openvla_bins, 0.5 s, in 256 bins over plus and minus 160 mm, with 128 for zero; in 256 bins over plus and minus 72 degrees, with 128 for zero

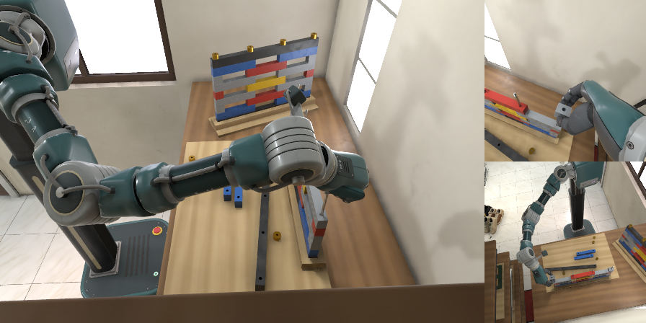R 170 39 591, 1 36 93, 100 -5 0, 17, tips 15 29 124, 23 62 125, 6 61 125, -10 43 56, -22 42 51. Base. Camera 743, -2 -72 -70

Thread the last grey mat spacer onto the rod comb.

127 131 132 128 128 128 7 128 128 128 128 128 128 128 128 128 128 128 128 128 128 128 128 128 128
